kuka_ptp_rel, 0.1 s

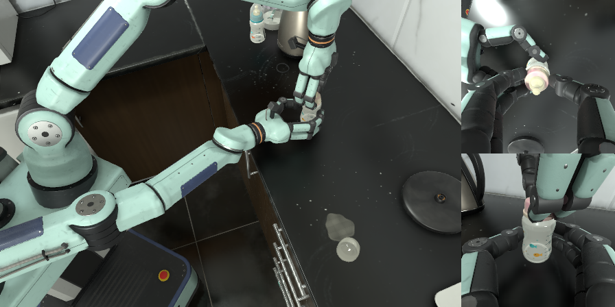R joints -43 112 62 29 6 -18 14, 562 652 48, 49 85 -19, 87 -50 0, 43, tips 0 -33 176, 15 31 178, -15 34 178. L joints 48 37 23 64 -58 87 -146, 566 661 109, 0 0 -100, 13 99 0, 34, tips 0 29 177, 15 -28 178, -15 -28 178. Torso joints 535. Camera 737 5 794, -34 46 -82, 88 47 -10

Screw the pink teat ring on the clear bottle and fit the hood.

R: PTP_REL {A1 -0.05, A2 0.02, A3 -0.01, A4 -0.11, A5 0.00, A6 0.07, A7 -0.01}
R: GRIP(28.3)
L: PTP_REL {A1 -0.04, A2 0.08, A3 -0.04, A4 -0.13, A5 -0.01, A6 0.04, A7 -0.05}
L: GRIP(33.2)
